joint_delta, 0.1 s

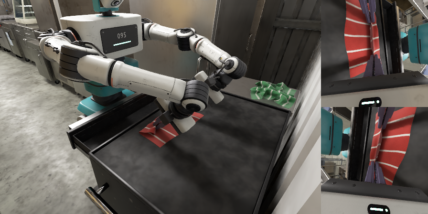R joints 95 18 -112 51 -42 105 -55, 454 -134 984, -62 21 -75, 77 -1 -64, 4. L joints 90 -5 -108 27 -43 109 -52, 463 11 985, -62 -20 -76, -77 0 64, 4. Torso joints 401. Base. Camera 780 -538 1382, -52 67 -53, 79 61 0

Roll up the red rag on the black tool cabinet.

R507506501515491486499499 L509511500526494478505496
